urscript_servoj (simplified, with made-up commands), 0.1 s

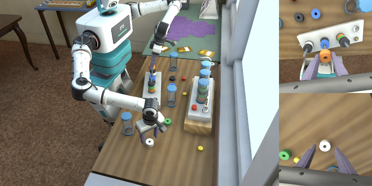R joints 80 58 -95 76 -86 81 -128, 483 -396 51, -11 8 -99, -57 -82 0, 64. L joints 101 24 -98 111 -66 80 -81, 311 33 183, -26 -7 -96, 27 -96 0, 40. Torso joints 350. Base. Camera 795 -985 946, -38 65 -66, 89 45 -7
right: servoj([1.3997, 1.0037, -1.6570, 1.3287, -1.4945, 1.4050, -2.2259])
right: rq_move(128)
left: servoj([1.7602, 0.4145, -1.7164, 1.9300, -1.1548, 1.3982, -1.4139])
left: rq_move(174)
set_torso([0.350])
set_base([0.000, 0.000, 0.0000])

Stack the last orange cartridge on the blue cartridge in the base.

right: servoj([1.3961, 0.9996, -1.6576, 1.3254, -1.4960, 1.4008, -2.2252])
left: servoj([1.7545, 0.4141, -1.7201, 1.9302, -1.1615, 1.3941, -1.4142])
left: rq_move(194)
set_base([0.000, 0.000, -0.0001])
